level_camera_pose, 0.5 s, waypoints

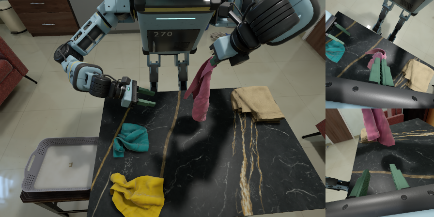R -40 557 450, 91 42 6, 6 0 -100, 47. L 167 343 429, -21 86 47, 92 1 39, 2. Base. Camera 1471, 1 81 58, 100 -1 0
R490639363591542506506500400047 L542586357479586547592501539002 B500500500

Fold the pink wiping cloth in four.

R501640364596528506507500400047 L542585358491588547598500518004
